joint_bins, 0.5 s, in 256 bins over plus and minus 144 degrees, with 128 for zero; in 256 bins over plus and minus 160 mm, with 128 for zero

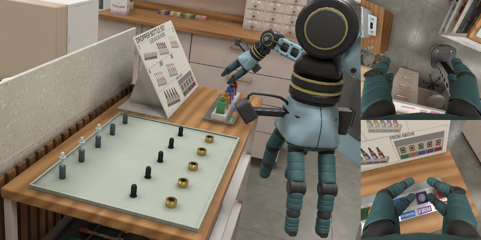R joints 125 138 -103 90 -106 62 -105, 221 -761 977, 53 -36 -77, -57 -82 0, 23, tips 19 -20 131, 19 20 131, -19 20 131, -19 -20 131. L joints 162 85 -133 112 -74 115 -62, 357 403 1162, 0 0 -100, 0 -100 0, 112, tips 19 66 131, 19 -66 131, -19 -66 131, -19 66 131. Torso joints 725. Base. Camera 564 903 1459, -10 -92 -38, -99 6 10

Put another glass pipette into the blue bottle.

128 128 124 143 123 129 141 53 128 128 128 128 128 128 128 128 128 128 128 128 128 128 128 128 128 128 128 255 128 128 128 128 128 128 128 128 128 128 128 128 128 128 128 128
